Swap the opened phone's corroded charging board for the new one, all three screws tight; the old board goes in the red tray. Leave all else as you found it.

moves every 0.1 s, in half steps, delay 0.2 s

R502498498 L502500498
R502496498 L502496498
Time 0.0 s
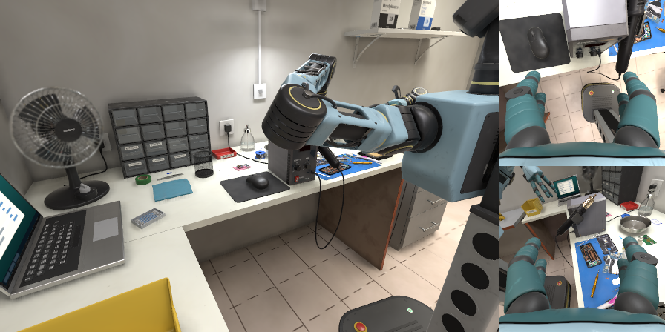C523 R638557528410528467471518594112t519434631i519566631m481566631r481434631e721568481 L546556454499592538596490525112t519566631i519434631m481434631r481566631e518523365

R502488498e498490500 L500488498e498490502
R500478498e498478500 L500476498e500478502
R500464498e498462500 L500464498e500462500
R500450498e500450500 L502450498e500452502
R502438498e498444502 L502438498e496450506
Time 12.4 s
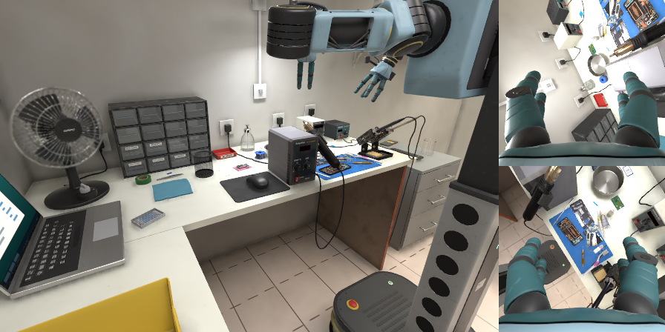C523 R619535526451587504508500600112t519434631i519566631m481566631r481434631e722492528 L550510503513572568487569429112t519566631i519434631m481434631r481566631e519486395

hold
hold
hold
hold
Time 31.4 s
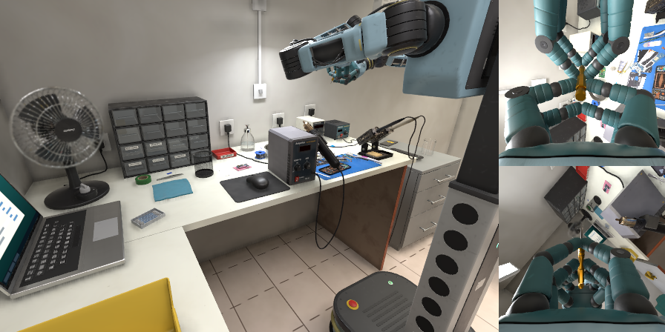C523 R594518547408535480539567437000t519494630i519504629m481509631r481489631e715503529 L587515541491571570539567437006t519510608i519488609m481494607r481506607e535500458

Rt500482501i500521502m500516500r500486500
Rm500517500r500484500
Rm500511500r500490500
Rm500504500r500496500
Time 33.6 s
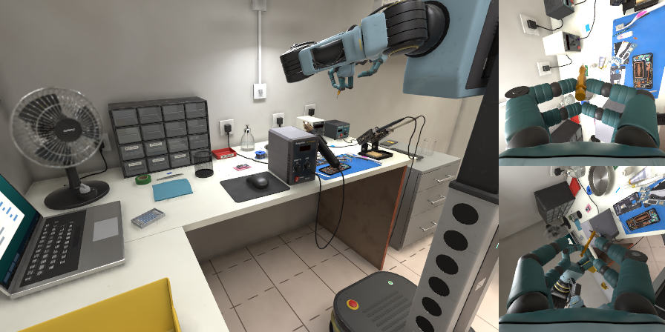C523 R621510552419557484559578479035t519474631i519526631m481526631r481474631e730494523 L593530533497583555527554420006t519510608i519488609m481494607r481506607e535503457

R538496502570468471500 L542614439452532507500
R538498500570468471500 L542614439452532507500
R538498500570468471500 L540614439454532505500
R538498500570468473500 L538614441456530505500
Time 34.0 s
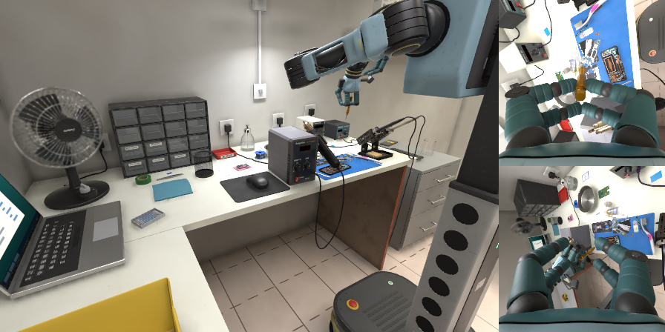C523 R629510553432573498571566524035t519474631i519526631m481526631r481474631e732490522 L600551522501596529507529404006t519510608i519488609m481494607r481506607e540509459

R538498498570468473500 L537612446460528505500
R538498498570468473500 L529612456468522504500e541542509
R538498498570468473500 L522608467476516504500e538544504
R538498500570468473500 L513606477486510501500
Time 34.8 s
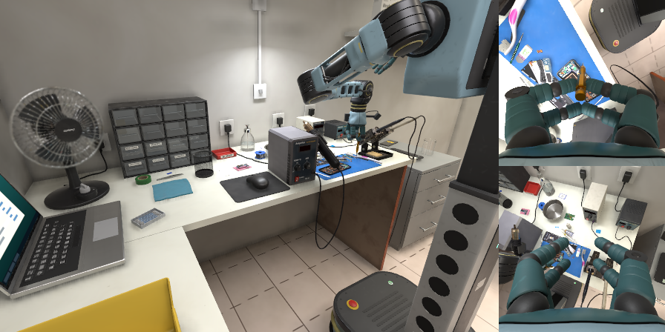C523 R641510555448578535564508576035t519474631i519526631m481526631r481474631e740486515 L608584510500600500487500401006t519510608i519488609m481494607r481506607e550519461

R500500498 L498538498
hold
hold
L500500498500500500500
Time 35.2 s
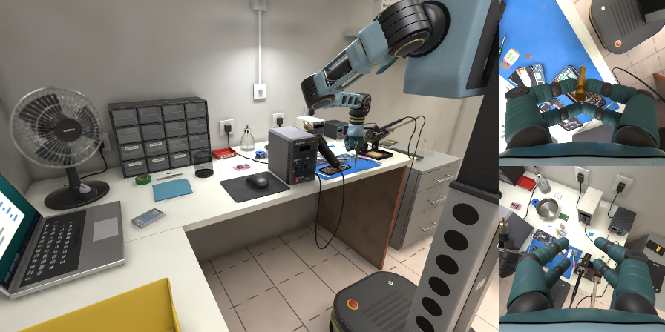C523 R642510555449577539561500579035t519474631i519526631m481526631r481474631e741486514 L608595510500600500486500401006t519510608i519488609m481494607r481506607e552523460

L500498498
hold
hold
hold
L500506496
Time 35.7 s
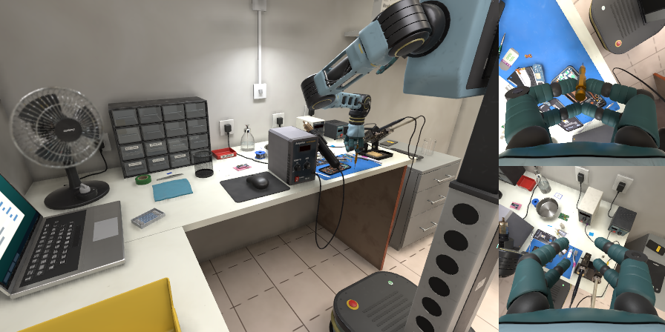C523 R642510555449577539562500579035t519474631i519526631m481526631r481474631e741486514 L608595510500600500486500401006t519510608i519488609m481494607r481506607e553523460

L500512496t500497498i500506496m500503498r500497498
L500518496t500497499i500505497m500502499r500498499
L500520498
L498522498t500498499
L498526498i500504498
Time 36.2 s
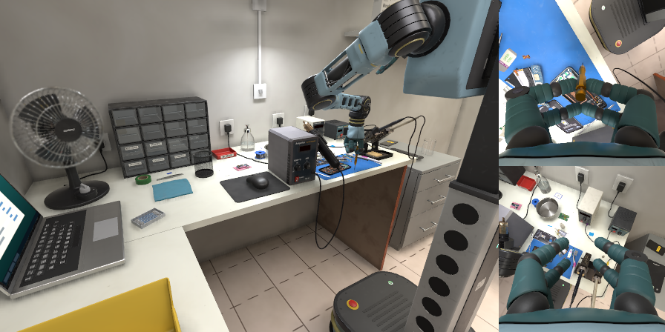C523 R642510555449577539562500579035t519474631i519526631m481526631r481474631e741486514 L608597510500600500486500401006t519510609i519488609m481494607r481506608e553524460

L498526498m500502499r500499499
L498524498
L498522498
L500520496
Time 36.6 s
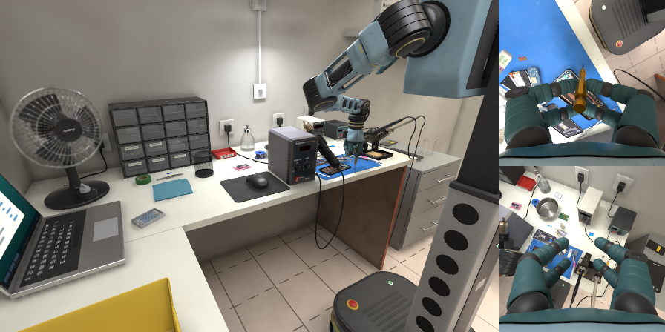C523 R642510555449577539562500579035t519474631i519526631m481526631r481474631e741486514 L608601510500600500486500401006t519511609i519488608m481494608r481507608e554525460

L500514496i500503498
Lm500501499
L500504498
hold
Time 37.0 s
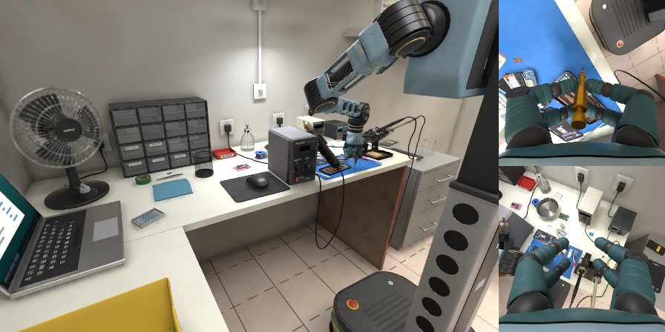C523 R642510555449577539562500579035t519474631i519526631m481526631r481474631e741486514 L608604510500600500486500401005t519510609i519489608m481494608r481507608e555526459

hold
L500504496
L500508496
L500512496
L500514496
L500516496
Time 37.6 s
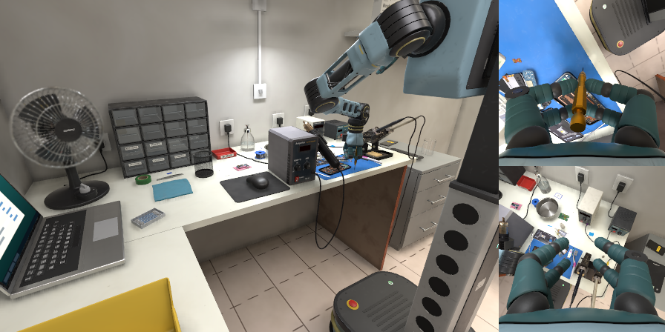C523 R642510555449577539562500579035t519474631i519526631m481526631r481474631e741486514 L608604510500600500486500401005t519510608i519489607m481493608r481507608e555526459

L500514496
L500512496
hold
L498504498
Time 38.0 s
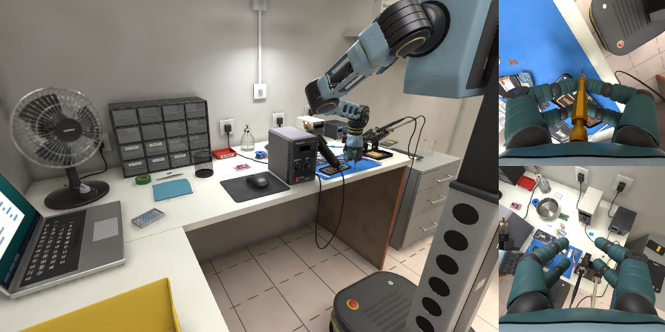C523 R642510555449577539562500579035t519474631i519526631m481526631r481474631e741486514 L608606510500600500486500401005t519510608i519489608m481493608r481507608e556527459

hold
hold
hold
hold
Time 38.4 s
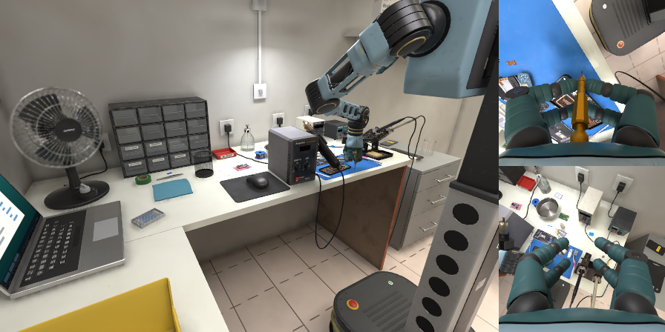C523 R642510555449577539562500579035t519474631i519526631m481526631r481474631e741486514 L608607510500600500486500401005t519510608i519489608m481493608r481507608e556527459

hold
L500494498t500497498i500503499m500502498r500497498
L498484500500502500500m500503498
L497478510500512500500i500504499
L494476524500524500500
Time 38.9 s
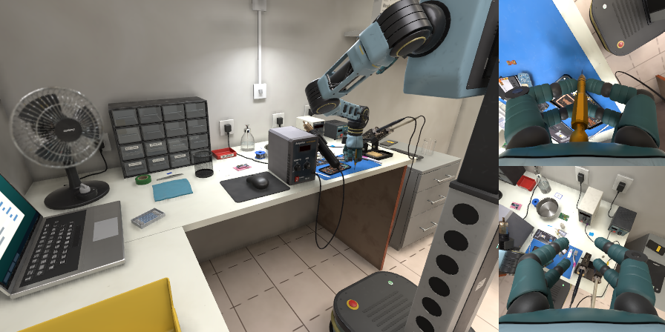C523 R642510555449577539562500579035t519474631i519526631m481526631r481474631e741486514 L608606510500600500486500401005t519510608i519489608m481493607r481506608e556527459

L491482541500534500500
L487490551502538500500
L489500543502528500500
L492508527
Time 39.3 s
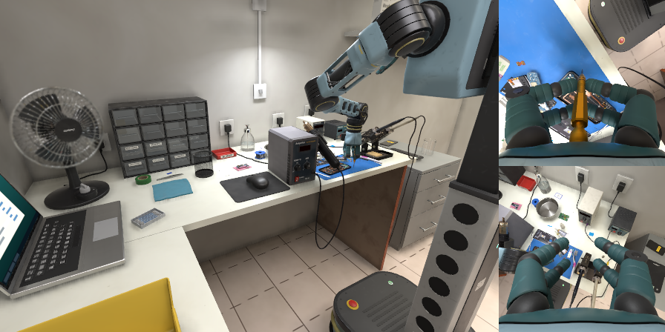C523 R642510555449577539562500579035t519474631i519526631m481526631r481474631e741486514 L607604513500600499477500403005t519510608i519489609m481494607r481506608e556525461

hold
hold
hold
L500500498
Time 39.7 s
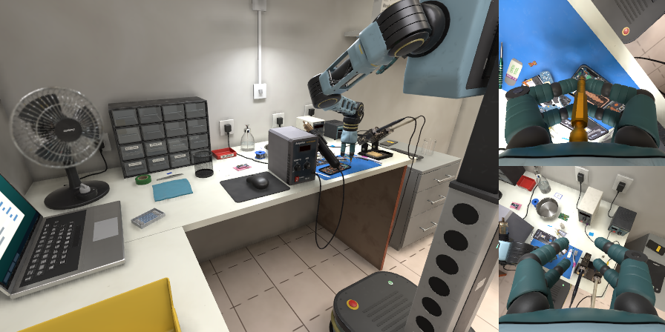C523 R642510555449577539562500579035t519474631i519526631m481526631r481474631e741486514 L606604519500600500465500406005t519510608i519489609m481494607r481506608e559523464

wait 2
L500502498
L498502496
L498502496
hold
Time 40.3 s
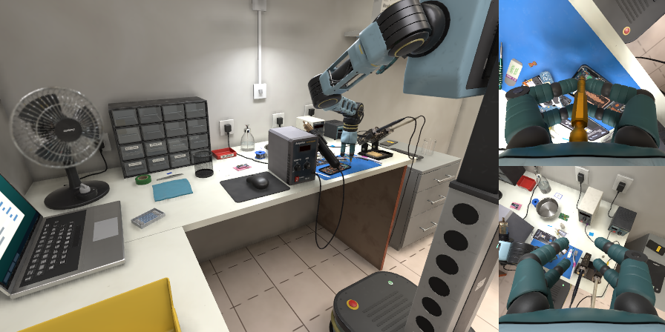C523 R642510555449577539562500579035t519474631i519526631m481526631r481474631e741486514 L606605519500600500465500406005t519510608i519489609m481494607r481506608e559524464

hold
L500504498
L500506498
hold
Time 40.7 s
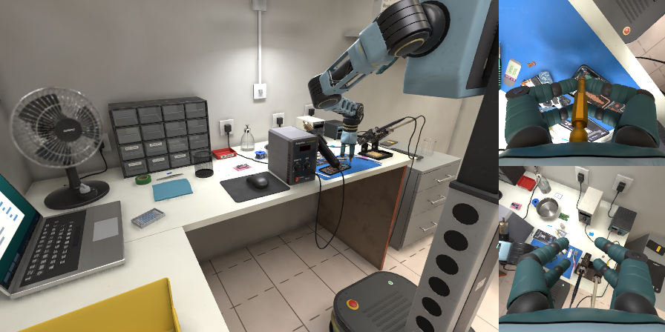C523 R642510555449577539562500579035t519474631i519526631m481526631r481474631e741486514 L606605519500600500465500406005t519510608i519489609m481494607r481506608e559524464

hold
hold
L498506498
hold
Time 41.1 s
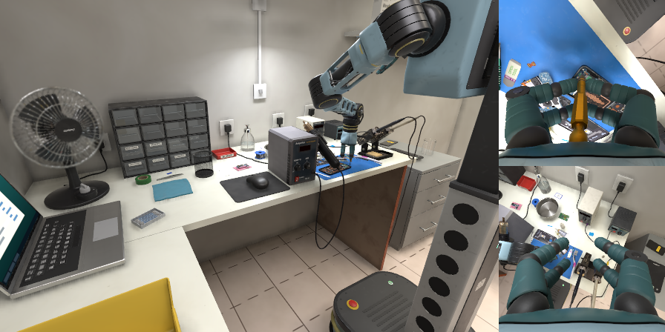C523 R642510555449577539562500579035t519474631i519526631m481526631r481474631e741486514 L606605519501600500465500406005t519510608i519489608m481494607r481506608e559524464

L498506496
hold
hold
L497506490500454502500i500504498m500503498r500497498e503516488
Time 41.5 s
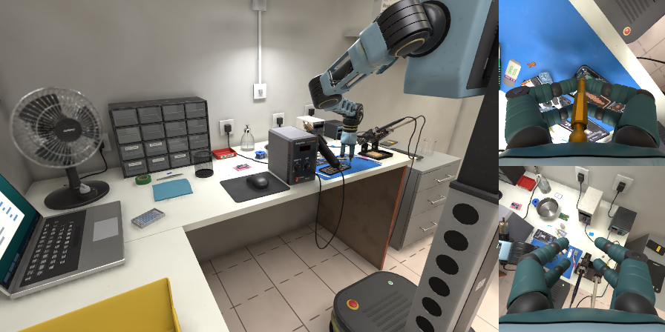C523 R642510555449577539562500579035t519474631i519526631m481526631r481474631e741486514 L606605519501600500465500406005t519510608i519489608m481494607r481506608e559524464

L497506482500408502500t500495497i500506496m500505496r500495496e501524478
L498506474500370502500e500532470
L500506472500354500500e500534468
L506506472500348500500m500505497e504536468
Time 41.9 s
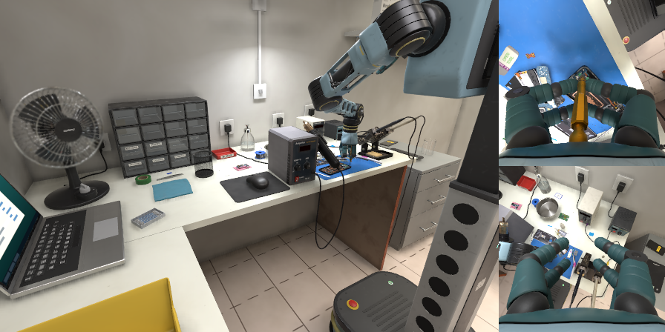C523 R642510555449577539562500579035t519474631i519526631m481526631r481474631e741486514 L606605517500600500500500400004t519510608i519489608m481494607r481506607e559526461

L510506473500346500500e510536469
L515504477498346502500e518536471
L519504481498348502500e526536472
L521504485498348500500
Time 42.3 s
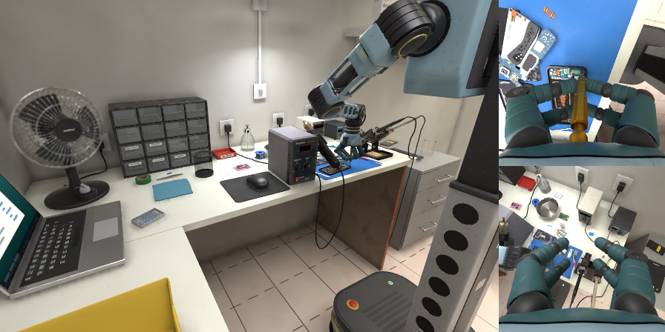C523 R642510555449577539562500579035t519474631i519526631m481526631r481474631e741486514 L607606514501600500574500432004t519510608i519489608m481494607r481506607e559532456

L523504490500348500500
L524504494500346500500
L524504500498346502500
L522504505498346502500e540516499
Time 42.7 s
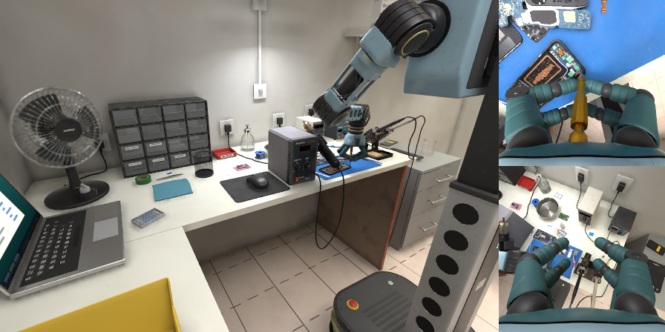C523 R642510555449577539562500579035t519474631i519526631m481526631r481474631e741486514 L610606512501600500600499498004t519510608i519489608m481494607r481506607e563536453

L519504509498346502500e533504508
L515504513500346500500e521496517
L511504517500346500500e519490521
L507504520500346500500e521492519
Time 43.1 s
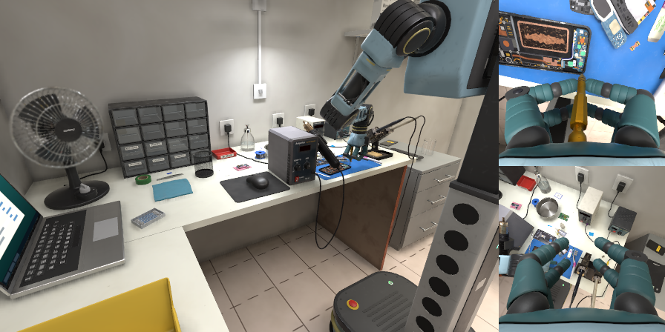C523 R642510555449577539562500579035t519474631i519526631m481526631r481474631e741486514 L614606514500600500561500580004t519510608i519489608m481494607r481506607e569539453

L503504522500346500500e519490521
L497504522500346500500e519494517
L491504521500346500500e513492515
L487504519500346500500e509492511
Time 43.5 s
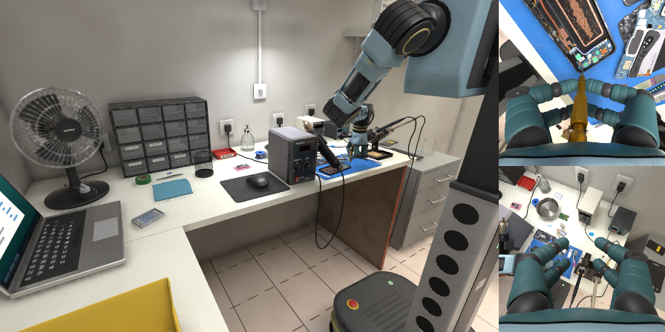C523 R642510555449577539562500579035t519474631i519526631m481526631r481474631e741486514 L615606518500600500482500598004t519510608i519489608m481494607r481506607e572537456

L481504515500346500500e507494508
L479504511500348498500e498494506
L476504508500348498500e496498502
L474504504500346500500e490498497
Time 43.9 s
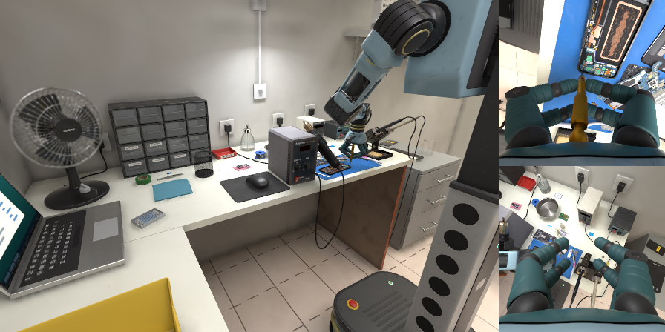C523 R642510555449577539562500579035t519474631i519526631m481526631r481474631e741486514 L613606521499600500421500561004t519510608i519489608m481494607r481506607e573536457

L474504498500354500500e493506492
L480504495500392500500
L488504495500438500500
L494504496
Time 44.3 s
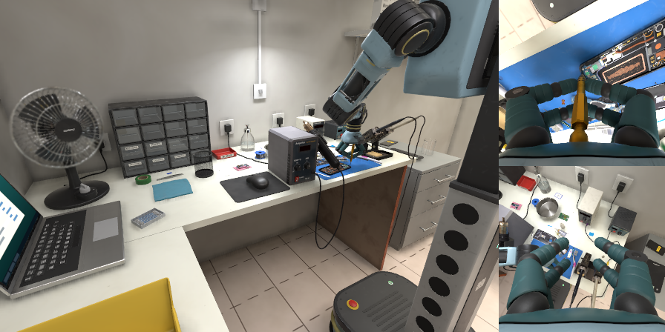C523 R642510555449577539562500579035t519474631i519526631m481526631r481474631e741486514 L609606522500600500402500478004t519509608i519489608m481494607r481506607e572536457

hold
hold
hold
hold
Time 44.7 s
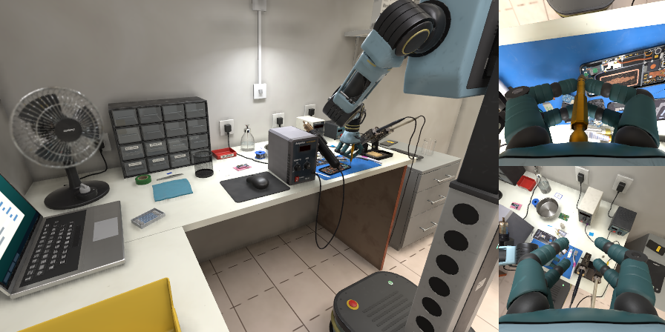C523 R642510555449577539562500579035t519474631i519526631m481526631r481474631e741486514 L609606522500600499405500467004t519509608i519489608m481494607r481506607e572537456

hold
L500500498502506500500t500496498i500506497m500504497r500496497
L506500498502546500500t500497498i500505498m500503498r500497498
L514498499502590500500
L520498497500628500500t500497498
L522496495500644500500i500504498r500497498
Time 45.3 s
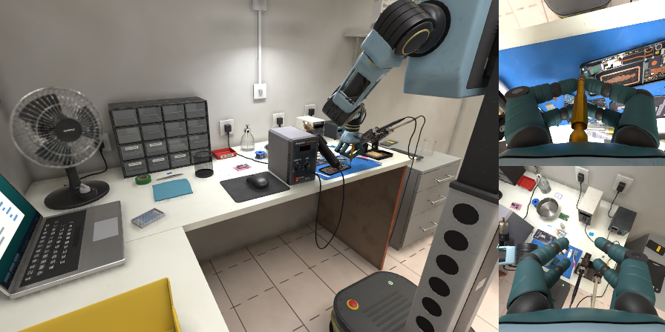C523 R642510555449577539562500579035t519474631i519526631m481526631r481474631e741486514 L609605522500600500402500478005t519510608i519489608m481494607r481506607e571536456

L521494489500650500500m500502499
L519494485500652500500
L515492481500652500500
L513494477500652500500
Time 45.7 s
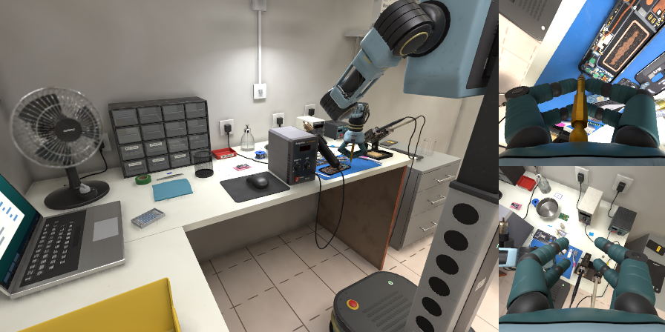C523 R642510555449577539562500579035t519474631i519526631m481526631r481474631e741486514 L613605521500600500421500561005t519510608i519488609m481494607r481506607e569532460

L508494475500652500500
L502494474500652500500
L498494474498652500500
L494494474498652500500
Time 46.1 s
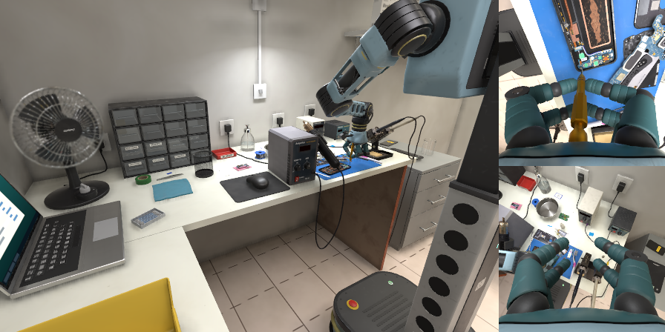C523 R642510555449577539562500579035t519474631i519526631m481526631r481474631e741486514 L615604518500600500481499598005t519510608i519488609m481494607r481506607e566530462

L486494477498652500500
L483494479500652500500
L477496483500650500500
L475498486498650500500e474476506
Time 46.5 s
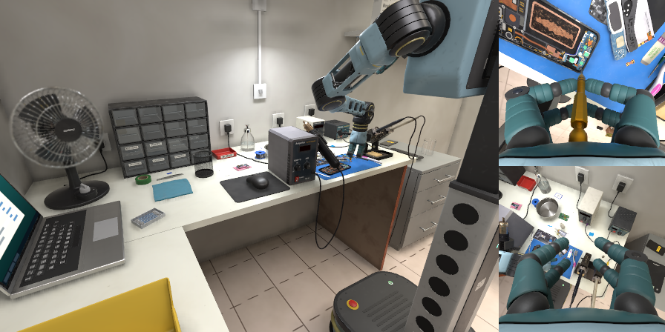C523 R642510555449577539562500579035t519474631i519526631m481526631r481474631e741486514 L614603514500600500568500573005t519510608i519488609m481494607r481506607e561524464

L473500492498650500500
L474502496498652500500
L476502500500652498500
L476502506500652498500
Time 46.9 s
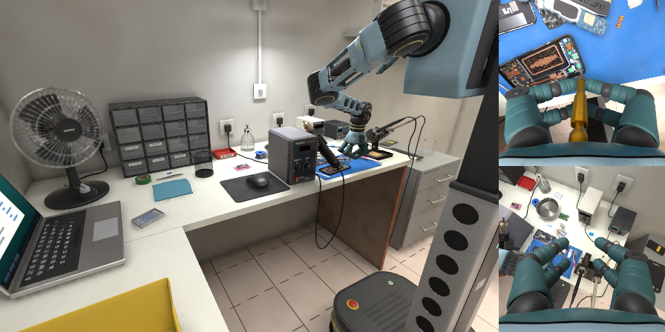C523 R642510555449577539562500579035t519474631i519526631m481526631r481474631e741486514 L610603513500600500600500510005t519510608i519488609m481494607r481506607e557521465

L479500509500652500500
L481500513500652500500
L485500517500652500500
L489500521500652500500
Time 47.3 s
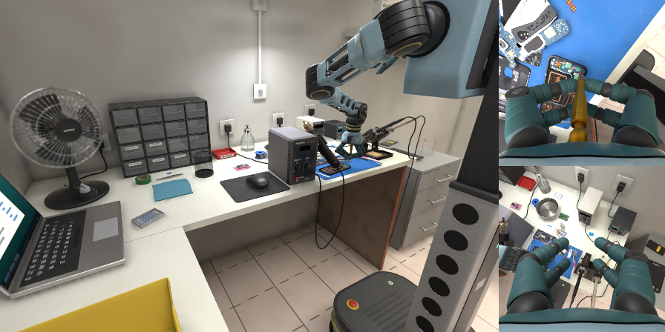C523 R642510555449577539562500579035t519474631i519526631m481526631r481474631e741486514 L607604514500600500574500433005t519510608i519488609m481494607r481506607e555517467

L495502520500652500500
L499502520500644500500
L501502514500606500500
hold
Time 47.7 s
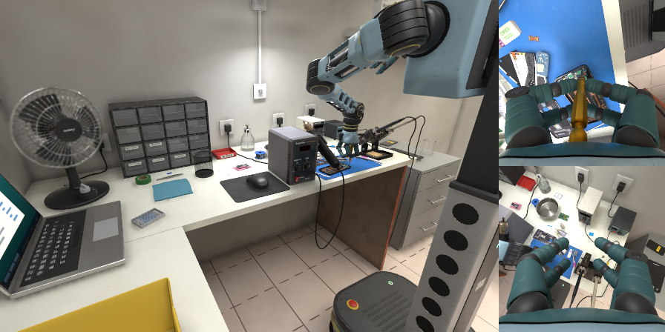C523 R642510555449577539562500579035t519474631i519526631m481526631r481474631e741486514 L605604518500600500490500400005t519510608i519488609m481494607r481506607e557513470

hold
hold
L500500498500502500500
hold
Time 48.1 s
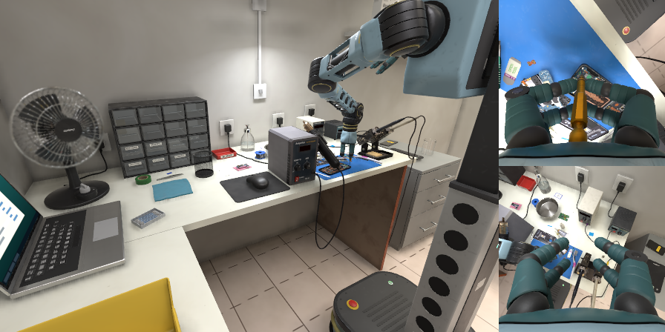C523 R642510555449577539562500579035t519474631i519526631m481526631r481474631e741486514 L605604519500600500465500406005t519510608i519488609m481494607r481506607e559512471

hold
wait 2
L500500494
hold
hold
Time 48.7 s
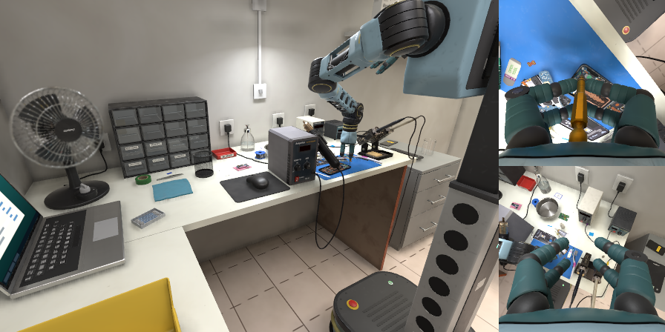C523 R642510555449577539562500579035t519474631i519526631m481526631r481474631e741486514 L605605519500600500464500407005t519510608i519488609m481494607r481506607e559512471

hold
hold
L500502498
L500506498
L500506498
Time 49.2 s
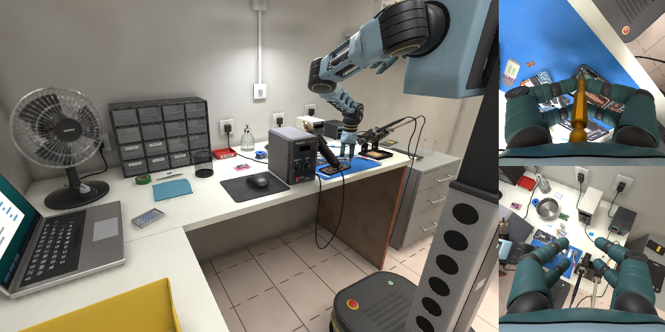C523 R642510555449577539562500579035t519474631i519526631m481526631r481474631e741486514 L605605519500600500464500407005t519510608i519488609m481494607r481506607e559512471

hold
hold
Lt500498499r500498499
hold
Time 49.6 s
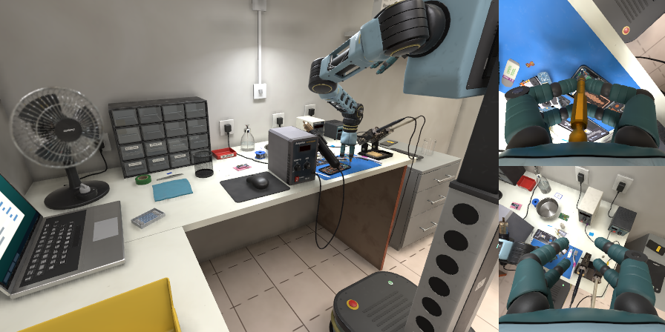C523 R642510555449577539562500579035t519474631i519526631m481526631r481474631e741486514 L606605519500600500465500407005t519510608i519489608m481494607r481506607e559513471

hold
L497502490500454500500t500496498i500506497m500504497r500495497
L497502482500408500500t500495497i500507496m500505496r500495496
L498502476500368500500r500494496
L502502474500354502500i500507496
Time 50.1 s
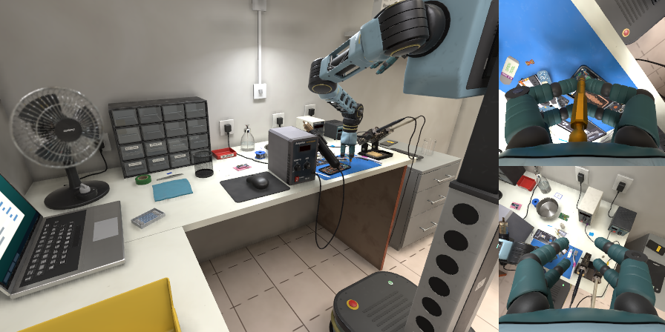C523 R642510555449577539562500579035t519474631i519526631m481526631r481474631e741486514 L605605518500600499482500402005t519510608i519489608m481494607r481506608e558513470

L506502474500348502500
L512502475500348502500
L515504479500346500500e499532480
L519504481500346500500e505534480
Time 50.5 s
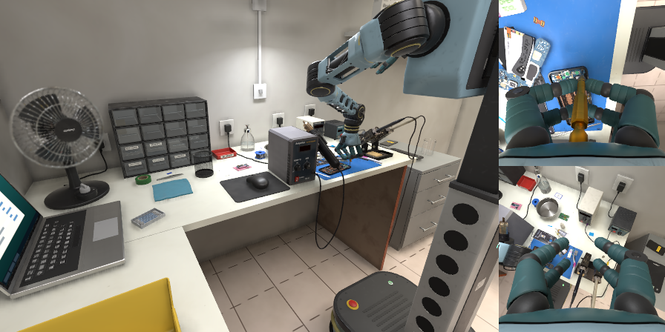C523 R642510555449577539561500579035t519474631i519526631m481526631r481474631e741486514 L606605514500600500558500419004t519510608i519489608m481494607r481505607e556515468

L521504487500346500500e511536481
L523502490500346502500
L524502496500348502500
L524504502500348500500
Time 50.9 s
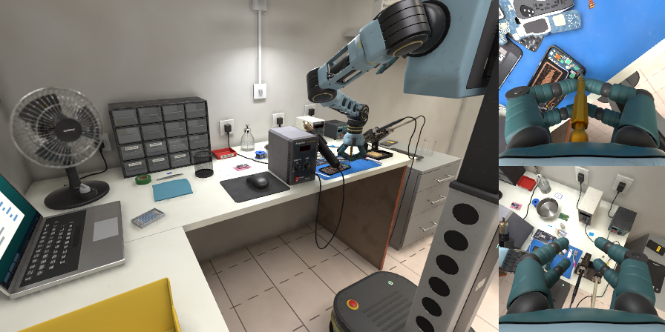C523 R642510555449577539562500579035t519474631i519526631m481526631r481474631e741486514 L609605512500600500598499478004t519509608i519489608m481494607r481505607e556519466

L520504507500348500500
L519502511500346500500
L515502515500346500500
L511504519500346500500
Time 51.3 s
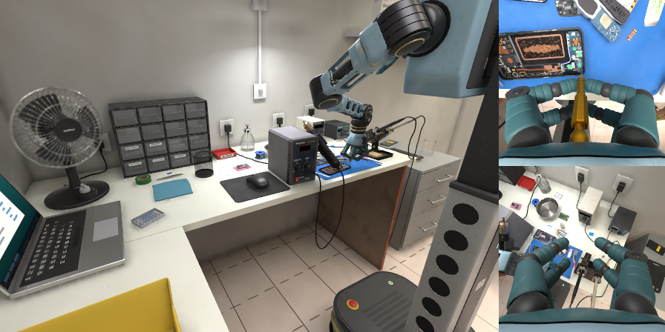C523 R642510555449577539562500579035t519474631i519526631m481526631r481474631e741486514 L613605513500600500582500557004t519509608i519489608m481494607r481505607e560524464

L507504522500346500500
L501504522500346500500
L497504520500348500500
L491504521500348502500
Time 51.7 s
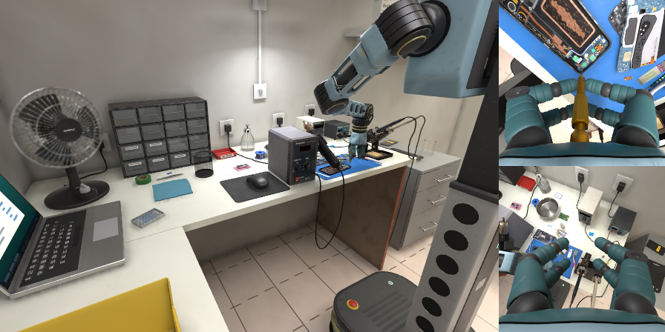C523 R642510555449577539562500579035t519474631i519526631m481526631r481474631e741486514 L615605517500600500502500600004t519509608i519489608m481494607r481505607e565529462

L487502519500348502500
L483504515500346500500e523524482
L479502511502346500500
L476504508502346500500
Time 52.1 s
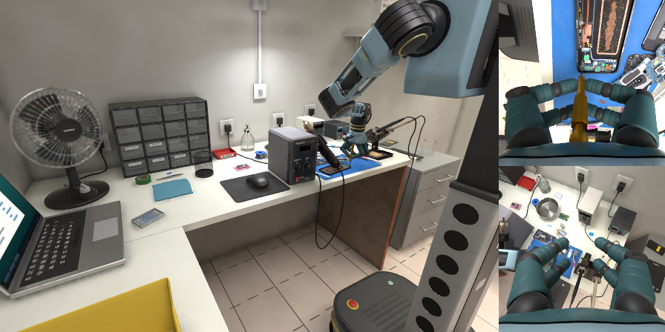C523 R642510555449577539562500579035t519474631i519526631m481526631r481474631e741486514 L613605520500600499428500569004t519509608i519489608m481494607r481505607e569532461

L474504502500346500500
L476504498500354500500
L480504495500392500500
hold
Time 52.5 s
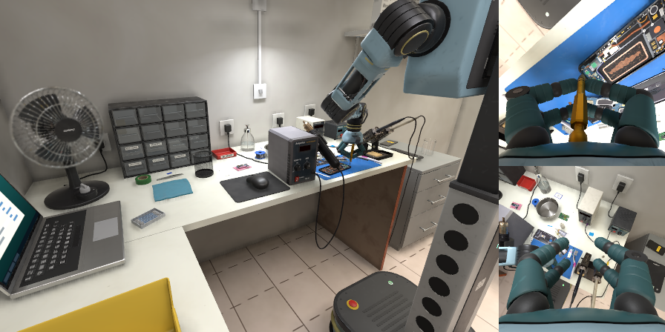C523 R642510555449577539562500579035t519474631i519526631m481526631r481474631e741486514 L610605522501600499400500494004t519509608i519489608m481494607r481505607e571535457

hold
hold
hold
hold
